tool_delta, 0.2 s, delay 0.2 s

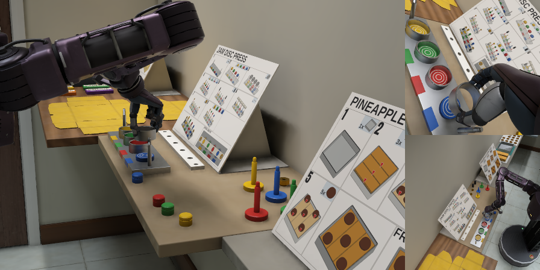R -138 366 1343, 0 100 0, 67 0 74, 49, tips 13 8 105, 20 70 105, 5 69 105, -8 35 48, -18 35 43. Base. Camera 463, 0 27 96, 100 -1 0

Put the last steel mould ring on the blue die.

R501500535500500499485t502523496i499488499m500488497r500499501l501499501
